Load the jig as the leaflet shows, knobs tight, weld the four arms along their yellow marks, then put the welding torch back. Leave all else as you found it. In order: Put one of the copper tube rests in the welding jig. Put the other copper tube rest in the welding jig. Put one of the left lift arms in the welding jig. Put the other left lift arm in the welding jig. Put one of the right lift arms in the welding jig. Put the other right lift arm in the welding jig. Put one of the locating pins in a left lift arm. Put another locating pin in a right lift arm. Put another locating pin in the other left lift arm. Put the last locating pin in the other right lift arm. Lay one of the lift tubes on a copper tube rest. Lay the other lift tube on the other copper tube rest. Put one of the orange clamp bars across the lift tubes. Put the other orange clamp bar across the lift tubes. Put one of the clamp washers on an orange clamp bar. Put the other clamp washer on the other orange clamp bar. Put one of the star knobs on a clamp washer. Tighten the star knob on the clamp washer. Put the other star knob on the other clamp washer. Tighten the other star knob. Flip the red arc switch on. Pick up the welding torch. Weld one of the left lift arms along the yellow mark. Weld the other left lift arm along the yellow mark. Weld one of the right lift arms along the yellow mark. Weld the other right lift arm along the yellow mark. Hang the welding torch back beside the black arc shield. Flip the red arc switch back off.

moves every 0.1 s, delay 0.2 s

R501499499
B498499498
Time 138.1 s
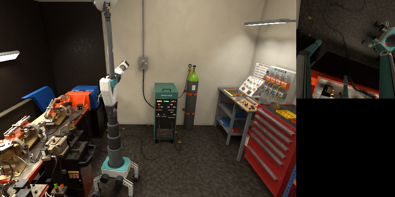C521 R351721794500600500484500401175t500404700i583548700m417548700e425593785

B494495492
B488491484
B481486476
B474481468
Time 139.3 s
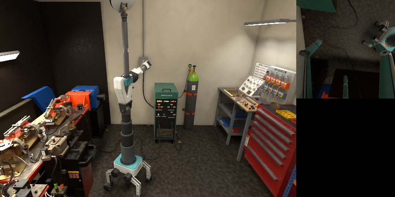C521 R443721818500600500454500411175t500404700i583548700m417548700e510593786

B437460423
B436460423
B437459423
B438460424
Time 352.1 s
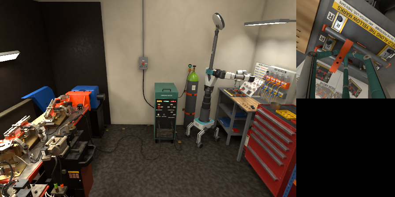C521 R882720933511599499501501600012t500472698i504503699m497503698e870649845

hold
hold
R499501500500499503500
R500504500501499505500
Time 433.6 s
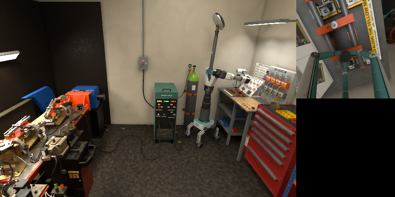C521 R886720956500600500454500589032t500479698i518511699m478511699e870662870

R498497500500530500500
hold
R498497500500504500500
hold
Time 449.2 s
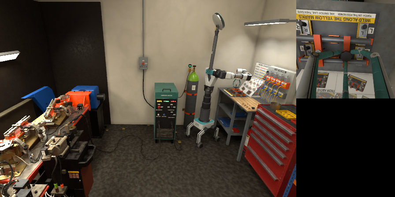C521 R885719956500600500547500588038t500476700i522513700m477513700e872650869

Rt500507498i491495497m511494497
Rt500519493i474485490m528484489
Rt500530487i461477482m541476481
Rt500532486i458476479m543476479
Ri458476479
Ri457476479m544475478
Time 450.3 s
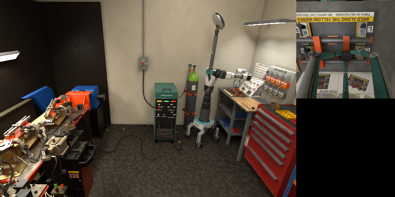C521 R885720956500600500563500578031t500482698i521511699m479512699e872651868

R499498501500575500500
R500498500500576500500
R500498500499576500500
R500498499499576500500i452477476m545473476
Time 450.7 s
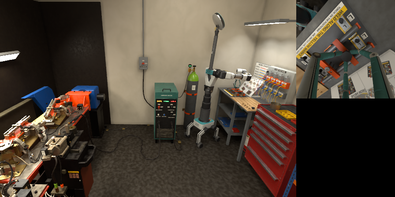C521 R885720957500600500599500511031t500482698i521511699m480512699e872652869

R500498499500576500500
R500498498500576500500
R499498497500576500500i451478475
R499498497500576500500
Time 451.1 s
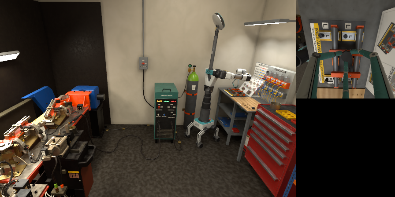C521 R885720957500600501575501434031t500481698i521510699m480512699e872653869

R499498497500576500500i451479476
R498498496500576501500
R498498496500576501500
R497498496500576501500
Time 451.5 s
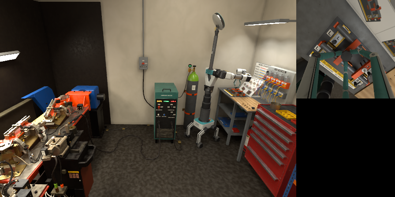C521 R886720957500600501503501400031t500480698i521510699m480511699e872655868

R496498497499576501500
R496497497499576501500
R496497497499576501500i452481476m546476477
R495497498500576500500
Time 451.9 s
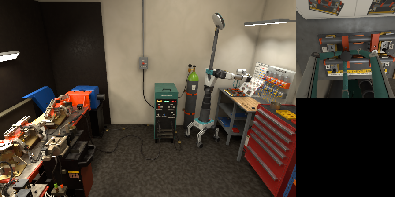C521 R886720957500600501428501430031t500479699i520510699m479510699e871657868

R495497498500576500500
R495497499500576500500i455479477m548478476
R495497500500575501500
R495497500499575501500t500536485i456477477m550479475
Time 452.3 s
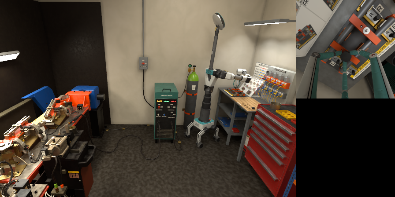C521 R886720956501600501400501506031t500480698i518512699m477509699e871659868

R495497501500575500500
R496497501499576500500
R496497501500576500500
R496497501500572500500
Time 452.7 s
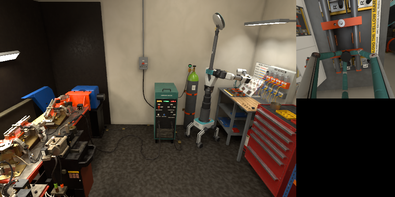C521 R886720956501600500437500577031t500481698i518512699m478510699e870661869

R497497501500553500500t500535486i455476477m550479476
hold
hold
hold
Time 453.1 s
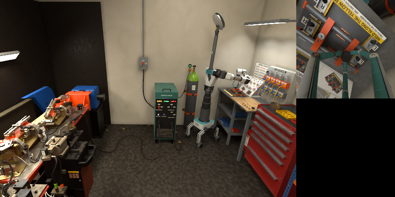C521 R886720956500600500496500600031t500481698i519512699m478511700e870663870

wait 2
Rt500518494i475487491m527488491
Rt500501500i500500501m500500501
Rt500499500i501500500m499500500
R498498501t500499500i501501500m499501500
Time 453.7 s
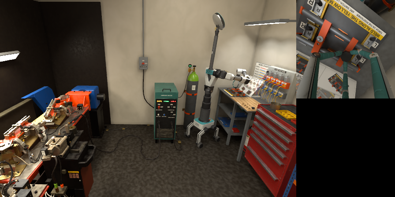C521 R886720956500600500499500600033t500480699i520512700m477512700e870663870

R498499501t500499499i501501499m500501499
Rt500499499i502501499m499501499
Rt500493500i504503500m497503499
Rt500492501
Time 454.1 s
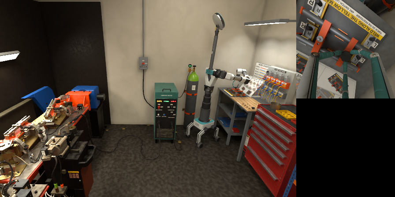C521 R885719956500600500498500600038t500477698i522513699m475513700e870663870

Ri503501500m499502500
Rt500499501
Ri501500500
hold
R499499500500488500500
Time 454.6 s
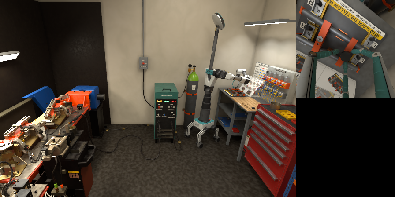C521 R885720956500600500498500600048t500470700i526515699m473515699e870663870

R499499500500466500500
R499499500500445500500
R499499500500432500500
R498499500500427500500
R498499501500426500500
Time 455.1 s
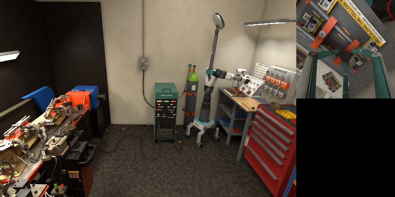C521 R885720956500600500462500593048t500470700i526515699m473516699e870662870

R498499501500425499500
R499499501500425499500
R499498500500425500500
R499498500500425500500
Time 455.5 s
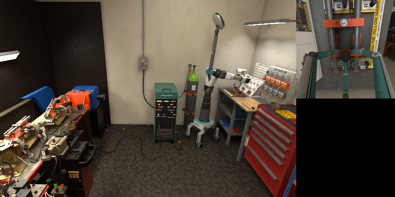C521 R885720956500600500407500536048t500470700i526515699m473516699e871659869

R499499500500425500500
R498499500500425500500
R498499501500425500500
R499498501500425500500
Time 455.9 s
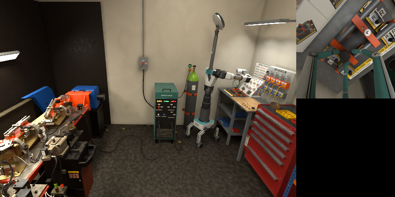C521 R885720956500600500410500456048t500470700i526515699m473516699e871657869

R499498501500424500500
R499499500500424500500
R498499500500424500500
R499499500501425500500
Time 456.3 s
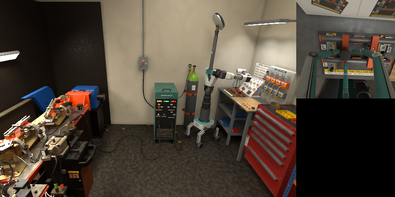C521 R885720956500600500472500404048t500470700i526515699m473516699e872655869

R499498500501425500500
R499499500500425500500
R498499500500425500500
R498499501500425500500
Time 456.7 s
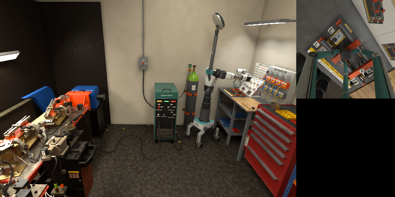C521 R885720956499600500551501414048t500470700i526515699m473516699e872653868

R498499501500425500500
R499499500500425500500
R499498500500425500500
R499498501500425500500
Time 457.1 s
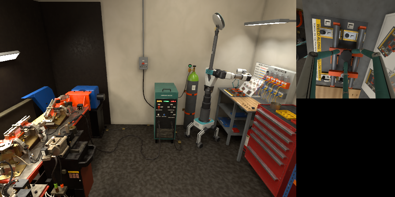C521 R885720956499600500598501480048t500470700i526515699m473516699e872652869

R499499501500425500500
R498499501500424500500
R498499500500437500500
R498498500500459500500
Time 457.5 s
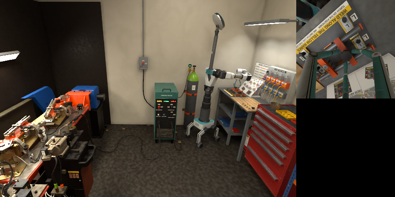C521 R885720956500600500581501558048t500470700i526515699m473516699e872651869

R499499500500480500500
hold
hold
hold
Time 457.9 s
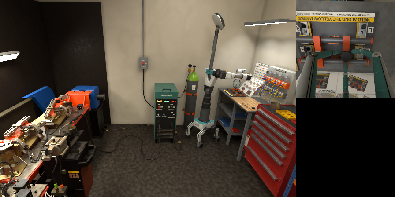C521 R885720956500600500547501588048t500470700i526515699m473516699e872650869

Rt500503500i498499500m502499500
Rt500505500i496498500m504498500
Rt500505500i496498500m504498500
Rt500505500i496498500m504498500
Rt500505500i496498500m504497500
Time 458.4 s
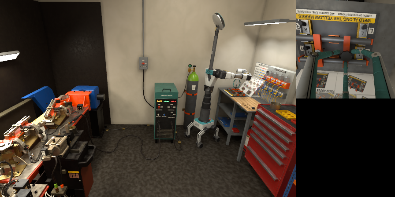C521 R885720956500600500546501589041t500474700i523514699m476514699e872650869

Rt500505500i500500501m500499500
Rt500502499i498499499m502499499
Rt500514495i481489493m519489493
Rt500527489i465480484m536479484
Rt500536485i455474477m546474477
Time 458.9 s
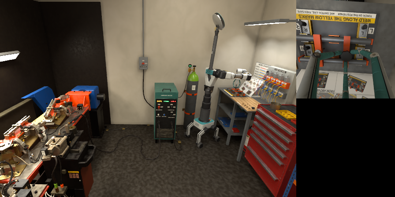C521 R885720956500600500547501589034t500479699i521512699m478513699e872650869

Rt500535485i455475477
hold
R498498501500504500500i455476477
R498498501500521500500
R498498501500540500500
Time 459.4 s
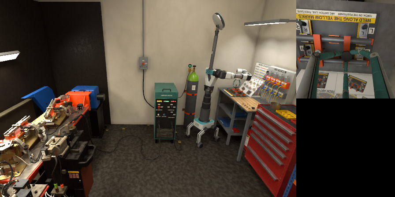C521 R885720956500600500547501588031t500481698i520511699m480513699e872650869

R499498501500556500500
R499498501500564500500
R499498501500566500500
R499498500500567500500t500533486i453477477m544473477
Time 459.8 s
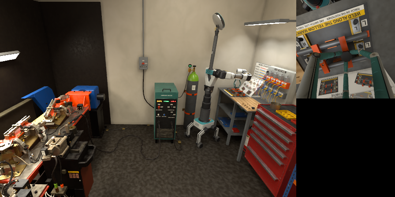C521 R885720956499600500579501562031t500481698i521511699m480513699e872651869

R499497500500567500500
R500497499500564500500
R500497499499547500500
R500497498499527500500
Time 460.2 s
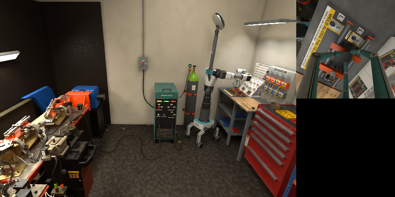C521 R885720957499600500599501485031t500481698i521511699m480513699e872652869

Ri452478476m543473477
R499497498500504500500
hold
hold
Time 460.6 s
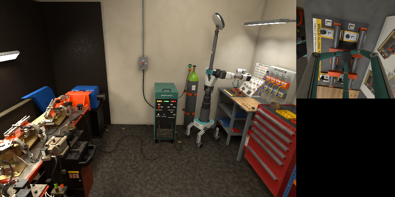C521 R885720957499600500593501462031t500481698i521511699m480512699e872653869

hold
R499497497500522500500
R500497497500545500500
R499498497500565500500i452479476
